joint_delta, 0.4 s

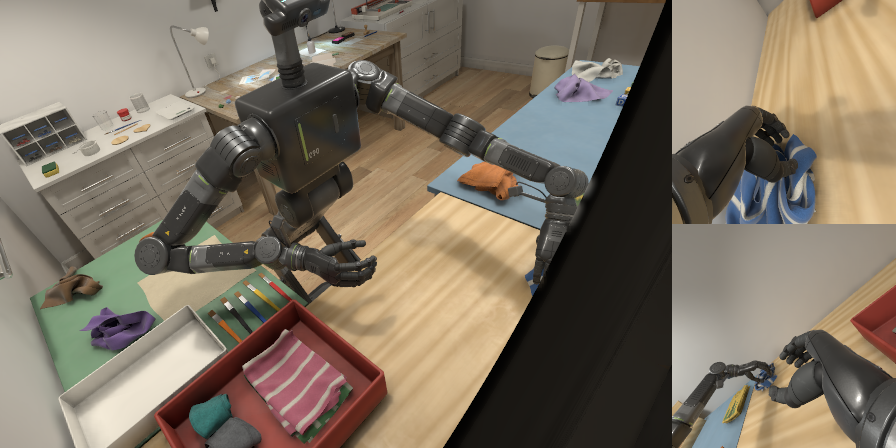R joints -25 53 -7 138 -20 -13 148, 362 -163 1001, 41 91 -9, 91 -41 0, 46, tips 15 17 125, 21 77 125, 4 78 125, -12 78 122, -27 80 109. L joints 65 15 -44 38 78 -70 -62, 634 141 850, 0 -1 -100, -36 93 -1, 36, tips 15 -22 125, 21 -72 125, 4 -72 125, -12 -73 122, -27 -75 109. Torso joints 310. Base. Camera 841 -563 1619, -63 44 -64, 68 72 -17

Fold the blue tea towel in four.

R500500500500500500500501t500500500i500501500m500500499r500500500l500500500 L495478506444501523455500t500500500m500500500r500500500l500501500 B500500500
